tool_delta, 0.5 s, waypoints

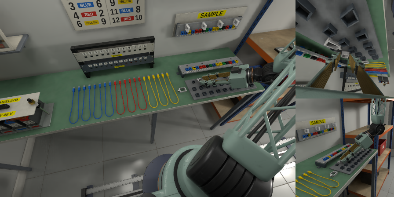R 395 692 602, -68 61 41, -51 0 -86, 40. Base. Camera 1579, 0 84 55, 100 0 0

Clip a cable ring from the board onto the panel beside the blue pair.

R500500500501500501483 B500500500
